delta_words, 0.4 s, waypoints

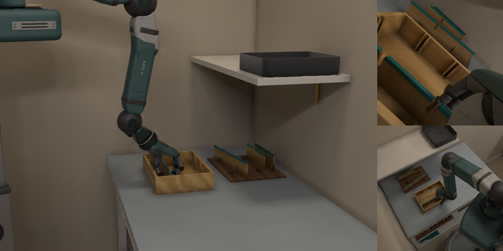R -69 524 1535, 3 100 7, 96 -5 29, 17, tips 16 30 124, 24 62 126, 6 62 125. Base. Camera 1350, 0 22 97, 100 0 0

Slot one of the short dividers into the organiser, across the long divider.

R up 101 away 1 close 1t500501500i499500500m500500499
